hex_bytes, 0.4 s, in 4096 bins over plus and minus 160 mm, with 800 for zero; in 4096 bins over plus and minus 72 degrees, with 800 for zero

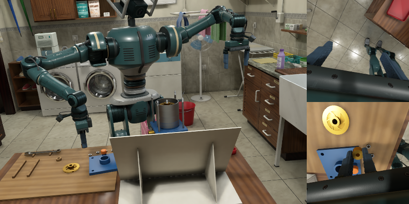R -341 552 1087, 0 100 0, -35 0 94, 21. L 395 295 1353, 0 100 0, -92 0 -39, 110. Base. Camera 1463, -2 33 95, 100 6 0

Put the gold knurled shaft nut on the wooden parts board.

8F183CAA98027F69CCFF6800800800800800800000800800800
